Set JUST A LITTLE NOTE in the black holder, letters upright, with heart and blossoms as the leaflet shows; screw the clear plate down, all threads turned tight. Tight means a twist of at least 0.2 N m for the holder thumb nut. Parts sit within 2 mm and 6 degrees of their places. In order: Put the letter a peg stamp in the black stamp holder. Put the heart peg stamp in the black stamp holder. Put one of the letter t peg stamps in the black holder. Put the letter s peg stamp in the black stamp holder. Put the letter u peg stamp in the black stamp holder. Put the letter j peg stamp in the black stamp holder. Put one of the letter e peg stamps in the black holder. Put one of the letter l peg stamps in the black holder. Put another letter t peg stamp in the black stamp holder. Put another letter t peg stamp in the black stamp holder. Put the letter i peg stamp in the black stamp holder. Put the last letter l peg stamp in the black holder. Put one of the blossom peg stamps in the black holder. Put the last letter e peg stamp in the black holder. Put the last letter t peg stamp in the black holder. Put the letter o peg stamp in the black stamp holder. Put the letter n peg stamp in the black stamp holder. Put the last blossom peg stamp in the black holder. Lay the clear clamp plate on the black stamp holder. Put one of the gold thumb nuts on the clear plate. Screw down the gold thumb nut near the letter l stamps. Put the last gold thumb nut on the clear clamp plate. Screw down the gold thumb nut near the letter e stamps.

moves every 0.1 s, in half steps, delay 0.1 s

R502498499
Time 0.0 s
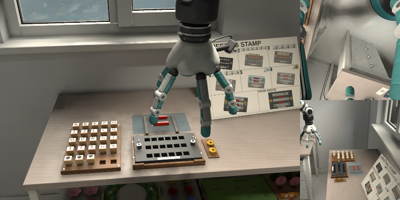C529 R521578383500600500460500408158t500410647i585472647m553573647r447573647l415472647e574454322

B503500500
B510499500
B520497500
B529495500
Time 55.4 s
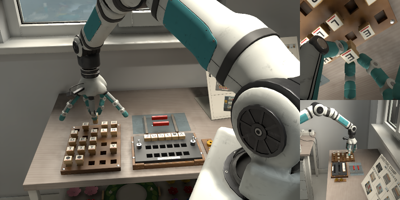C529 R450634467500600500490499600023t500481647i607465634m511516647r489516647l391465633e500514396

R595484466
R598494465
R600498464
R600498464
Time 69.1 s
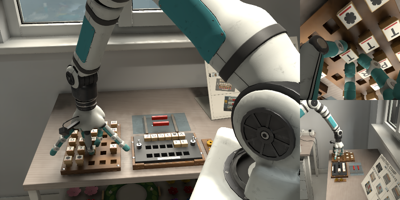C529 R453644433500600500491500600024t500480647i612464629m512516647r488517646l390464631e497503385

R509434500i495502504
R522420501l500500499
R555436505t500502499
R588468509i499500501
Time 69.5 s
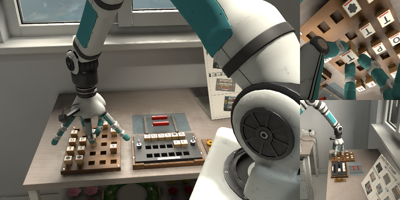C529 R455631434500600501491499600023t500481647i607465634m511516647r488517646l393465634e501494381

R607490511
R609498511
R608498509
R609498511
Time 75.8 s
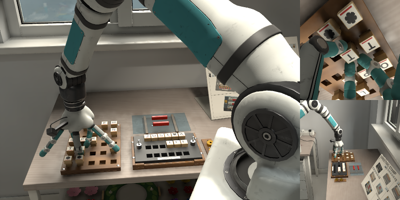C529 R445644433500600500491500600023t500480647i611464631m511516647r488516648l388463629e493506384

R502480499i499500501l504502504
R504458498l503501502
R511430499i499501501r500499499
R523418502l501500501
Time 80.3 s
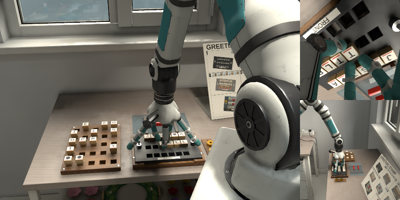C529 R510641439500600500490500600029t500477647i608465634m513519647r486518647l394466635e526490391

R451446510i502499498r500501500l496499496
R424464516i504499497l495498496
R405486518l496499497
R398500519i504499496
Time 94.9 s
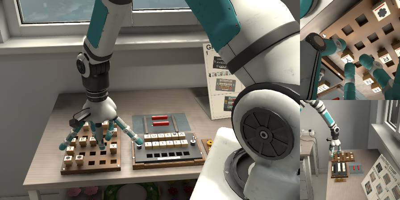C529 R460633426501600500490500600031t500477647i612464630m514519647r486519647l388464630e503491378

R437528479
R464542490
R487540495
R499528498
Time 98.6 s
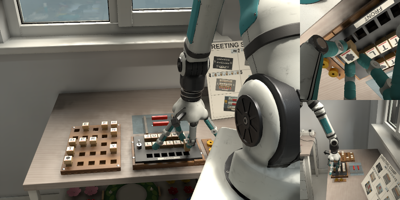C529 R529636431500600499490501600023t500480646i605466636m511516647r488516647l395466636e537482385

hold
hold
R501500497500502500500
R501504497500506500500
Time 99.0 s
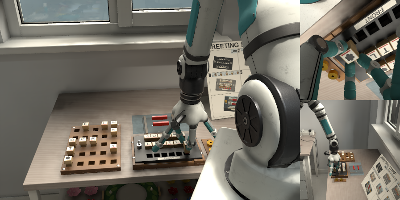C529 R528638430500600500490500600023t500480646i605466636m511516647r488516647l395466636e536484386

R499506498
R499510498
R499516498500496500500
R500522500500494500500
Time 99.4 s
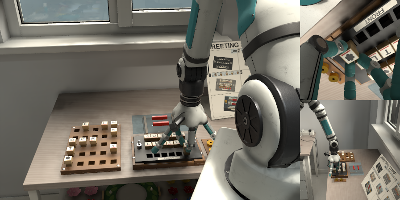C529 R528640430500600499493501600023t500480646i605466636m511516647r488516647l395466636e536485388

R500520500
R499516498
R499510498
hold
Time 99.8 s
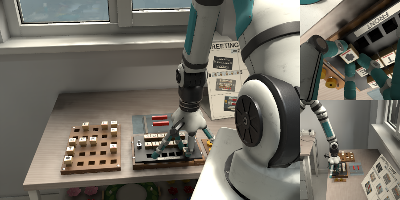C529 R528644430500600499490501600023t500480646i605466636m511516647r489515646l395466636e535488391

R502502499i504499497m501498500r498500500l496499497
hold
hold
Rt500501499i500499500m500499499r499500500l500499500
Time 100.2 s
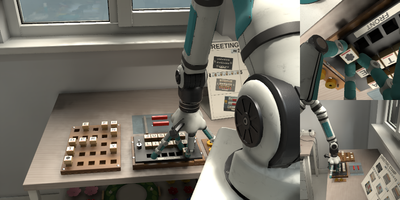C529 R528644430500600500490500600022t500480647i608465634m511515647r489515646l392465634e535488391

R501500497t500501500i497501502m499500500r500500501l503501502
Rt500499500m500501500r500501500
R503498496m501501500r499501500
R501496497t500498500i498501502l502501502
R501492497t500498500m501501500r498501500
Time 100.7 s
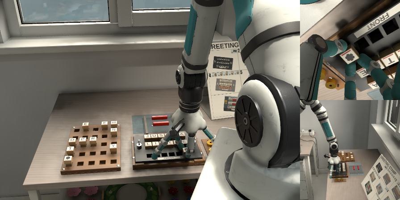C529 R528644430500600500490500600024t500479647i605466636m511516647r490516646l395466636e535488391

R502476499t500498500m502502500r497502500
R498460501i501500499l499500499
R474448510i503499497l497499497
R446446521i506498495r499501500l494498495
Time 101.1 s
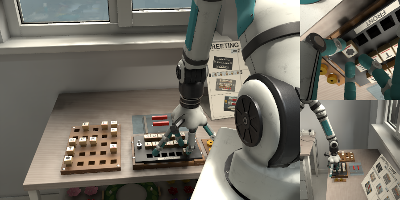C529 R528641430500600500490500600028t500477647i604467637m513518647r488517646l396467637e536485388

R421464530i504498496l496498496
R405488538i504498497l496498497
R401500542i506498495l494498495
R401502542501500502500i506498495l494498495
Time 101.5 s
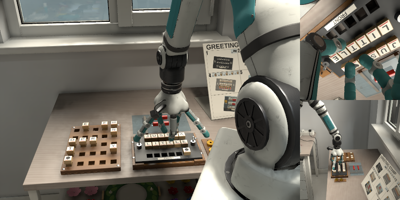C529 R512632437500600499490501600030t500477647i607465635m514519647r486519646l393465635e529484385

R400500541
R400500541
R400500541i501500499l499500499
R400502541
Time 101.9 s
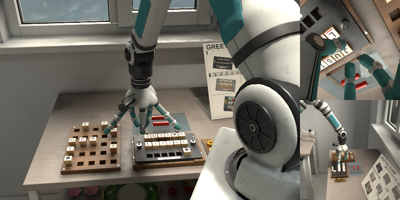C529 R493632445500600500490500600030t500477647i612463630m514519647r486519646l388463630e518491388

R400500541
R402500542
R402500542
R400502541
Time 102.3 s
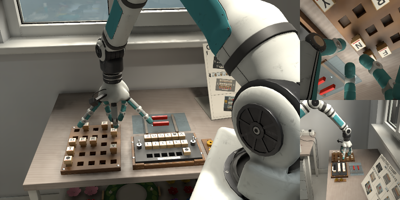C529 R470633454500600499490501600030t500477647i613464629m514519647r486519646l387464629e507501392

R402504540
R411510536
R435528526
R461542516
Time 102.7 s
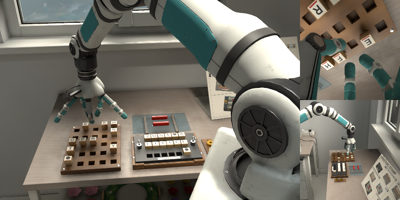C529 R446635465500600499490501600030t500477647i613464629m514519647r486519646l387464629e498517396

R484540508
R496528502
R502514499
hold
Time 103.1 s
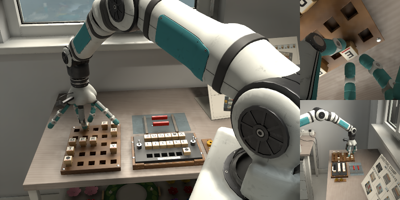C529 R441642467500600499490501600030t500477647i613464629m514519647r486519646l387464629e494528398

hold
hold
R501500497t500503500m498497500r502498500
Rt500505500m497495500r503497500
R501500497t500505500m497495500r503497500
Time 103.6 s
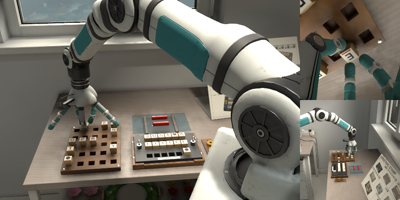C529 R441644467500600500490500600030t500477647i613464629m514519647r486519646l387464629e494528398

Rt500505500m497496499r503496500
Rt500502498i499500501m498498498r500499499l501500501
R502496499t500502498i497501503r500499499l503501503
R502480499l504501503
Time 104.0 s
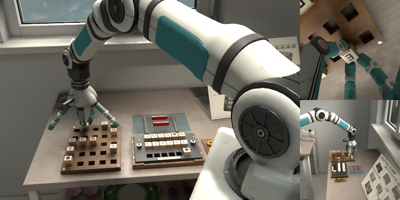C529 R441644467500600500490500600022t500481647i613463629m511516647r489516647l387463629e494528398

R504458498m500498499l503501502
R508430494
R521416488i499500501l503501502
R554436474
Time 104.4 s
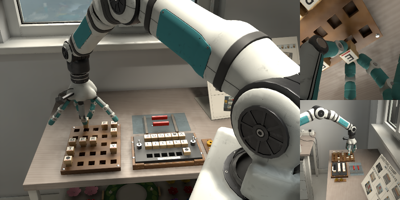C529 R442636467500600500490500600023t500481646i610464632m511516646r489516646l391465632e496522396

R586470462
R600490455
R601496452
R602498454
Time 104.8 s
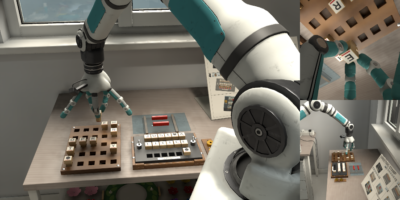C529 R457627459499600500490500600023t500481646i609464633m511516646r489516646l394466634e504504392

R602498454
R601498452
R601498452
R602498454
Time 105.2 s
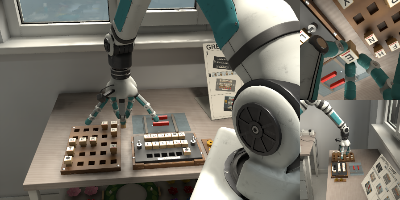C529 R477627451499600500490500600023t500481646i609464633m511516646r489516646l394466634e515491387

R602498454
R602498454
R602500454
R599502453
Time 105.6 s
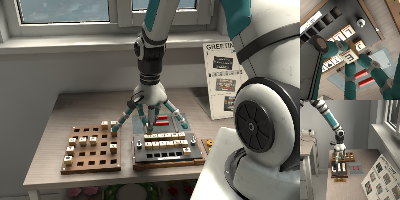C529 R499627441499600500490500600023t500481646i609464633m511516646r489516646l394466634e525483383

R592506456
R567526468
R538546482
R514546493
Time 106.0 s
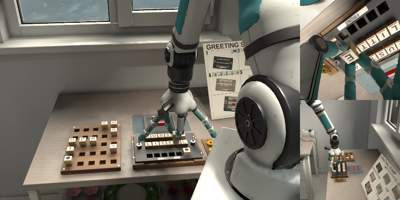C529 R521630431499600500490500600023t500481646i609464633m511516646r489516646l394466634e534480381

R504532498
R500514500
R501504497
R501498497
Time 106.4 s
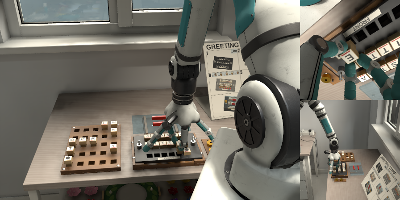C529 R523638430500600500490500600023t500481646i609464633m511516646r489516646l394466634e533484386

hold
hold
R499500498500502500500
R499502498500504500500m500498500r500498499l501500501
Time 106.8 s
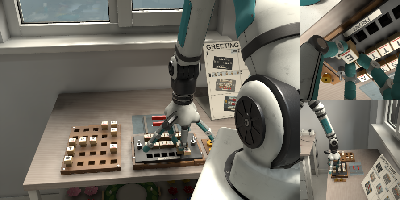C529 R523638430500600500490500600023t500481646i609464633m511516646r489516646l394466634e533484386

R499506498
R500510500
R500516500500498500500
R501522497500496500500
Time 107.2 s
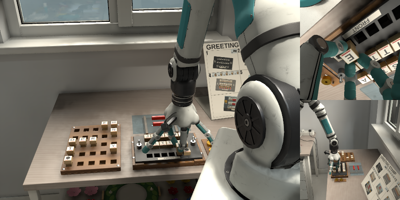C529 R522639430500600500492500600023t500480646i609464633m511516647r489516646l395466635e533485387

R501520497
R499516498
R500510500
hold
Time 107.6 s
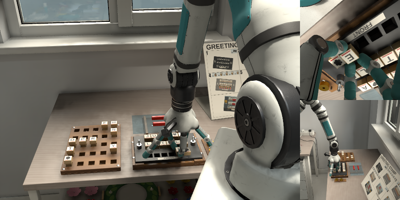C529 R522644430500600499490501600023t500480646i609464633m511516647r489516646l395466635e532488390

R502500499
hold
hold
R501500497t500501500m500499500r499500500
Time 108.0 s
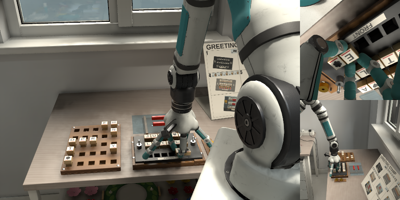C529 R522644430500600500490500600022t500480646i609464633m511515647r489515646l395466635e532488391

R500500496t500499500m499500500r500501500
R500498496m500501500
Rm501501500r499501500
R501496497t500499500
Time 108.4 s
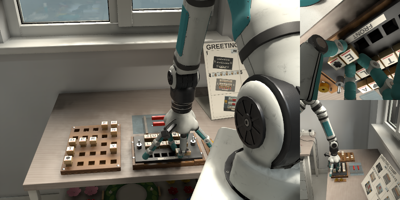C529 R522644430500600500490500600024t500479647i609464633m511516647r489516646l395466635e532488390

R501490497t500498500m502501500r499501500
R502478499t500498500m503501500r498501500
R497464499m502501499r499501500
R478450499t500499500i501500499m501502499l498499499
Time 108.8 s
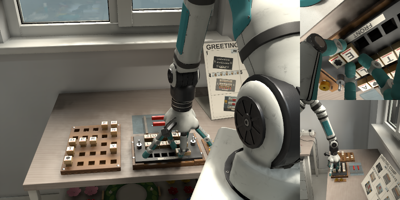C529 R522642429500600500490500600028t500478647i609464633m513517647r487518646l395466635e532486389

R453444500i502499498l495499496
R425462500i503499497l495499496
R405486501l496499496
R399498501i504499496l497499497
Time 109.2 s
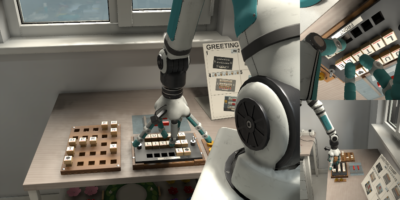C529 R513632430500600500490500600030t500477647i609464633m514519646r487518646l391465632e529481382

R400500503l498499498
R399502501r499501501
R397502502
R399500501
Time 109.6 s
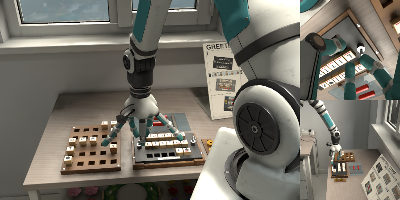C529 R490632430500600500490500600031t500477647i610464632m514519646r487518646l388464629e518485381

R399500501
R399500501
R399500501
R399500501
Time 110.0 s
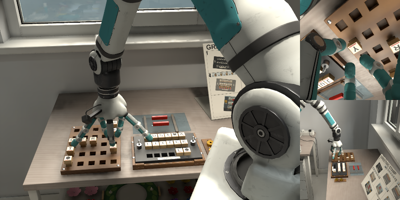C529 R467633431501600500490500600031t500477647i610464632m514519646r486519647l388463629e506491381

R400502503
R404506503
R412514502
R438530500
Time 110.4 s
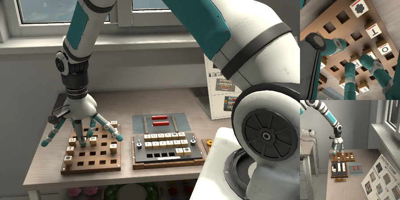C529 R445634432500600500490500600031t500477647i610464632m514519646r486519647l388463629e496499381

R467542500
R488538499
R499526498
R502512499
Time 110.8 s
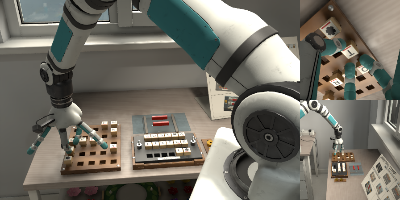C529 R436642432500600499490501600031t500477647i610464632m514519646r486519647l388463629e489508382

R503504501
hold
hold
R504500498t500502500i503499497m499499500r501498500
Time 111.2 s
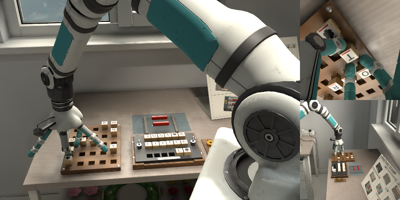C529 R436644432500600500490500600031t500477647i610464632m514519646r486519647l388463629e489509383

Rt500505500m497496500r503496500
R502500499r503495500
Rt500505500m497496500r504495500
Rt500501499m500499499r501499499
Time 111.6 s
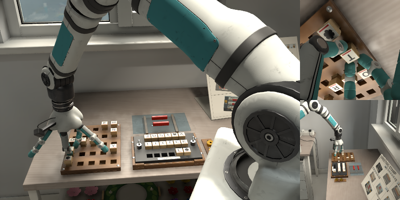C529 R436644432500600500490500600024t500480647i610464632m512517647r488516647l388463629e489509383

R502496499t500502498i501500499m500499499r501498498l502501502
R502482499l504501504
R502462499i500500499l504501504
R506436499i500500499l504501504
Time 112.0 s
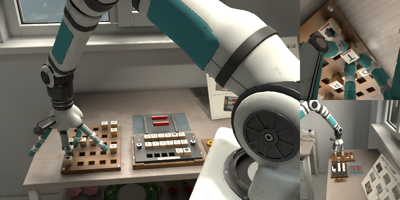C529 R436643432500600500490500600023t500481646i609465633m512516646r489516647l389464631e489508383

R515422499l501500501
R550438498
R582464497
R600484497
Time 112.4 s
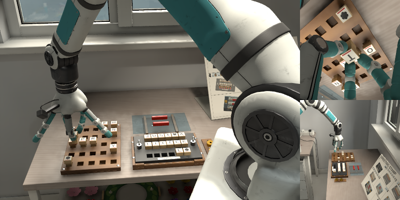C529 R443628431500600500490500600023t500481646i605466636m512516646r489516647l391464633e496498379

R603494498
R605498497
R604498495
R604498495
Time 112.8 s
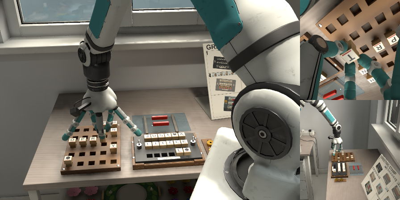C529 R466627431499600500490500600023t500481646i605466636m512516646r489516647l391464633e507489378

R605500497
R605500497
R604498495
R604498495
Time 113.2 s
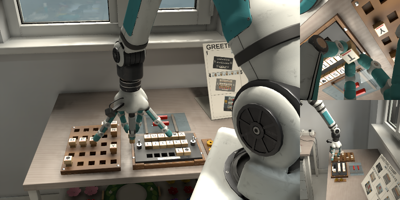C529 R488627430499600500490500600023t500481646i605466636m512516646r489516647l391464633e517483378

R604500495
R600504497
R591510497
R563528497
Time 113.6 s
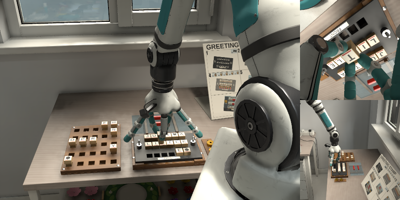C529 R510628430499600500490500600023t500481646i605466636m512516646r489516647l391464633e528479379

R532544498
R512542497
R504530498
R499514498i504499497r499498499
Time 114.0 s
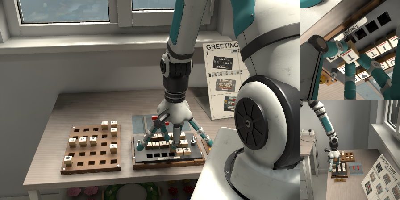C529 R517636429500600499490501600023t500481646i605466636m512516646r489516647l391464633e531483384

hold
hold
hold
R499500498
R499504498
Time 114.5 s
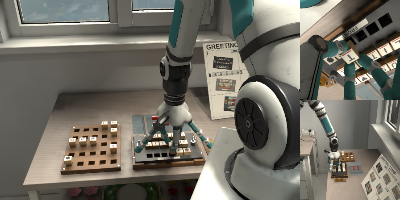C529 R517638429500600500490500600023t500481646i608465634m512516646r488516646l391464633e530484385

R499506498
R500510500
R502516499
R502520499
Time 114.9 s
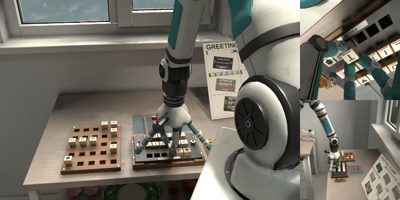C529 R516639429500600500490500600023t500481646i608465633m512516646r488516646l391464633e529485387

R502520499
R502516499
R502510499
hold
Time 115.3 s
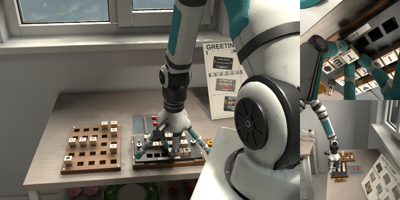C529 R517644429500600499490500600024t500481646i608465633m512516646r488516646l391464633e529488390

Rt500502500m500499500r501499500
hold
hold
hold
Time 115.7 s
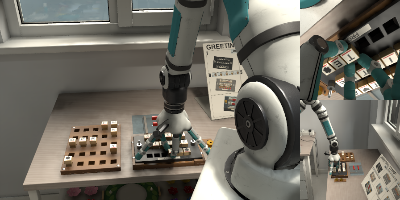C529 R517644429500600500490500600023t500480647i608465633m512516646r488516646l391464633e529488390

hold
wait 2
R501500497t500501500
Rt500499500m500500499r500501500
R500498496m500501500
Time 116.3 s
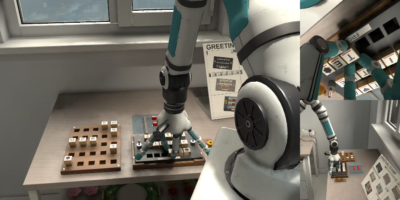C529 R517644429500600500490500600023t500480647i608465633m512516646r488516647l391464633e529488390

Rt500499500m501501500r499501500
R501496497t500499500m501501500r499501500
R502490499t500498500m502501500r498501500
R502476499t500497500m502502500r498502500
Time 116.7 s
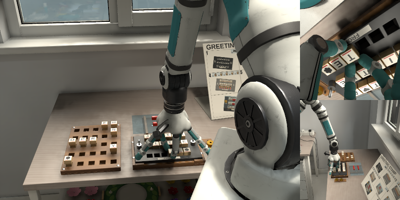C529 R517644429500600500490500600027t500479647i608465633m513518646r487518647l391464633e529488390

R497460499
R473448504i501500499m500501500l499500499
R443446509i503499497l497499498
R416464513l497499497
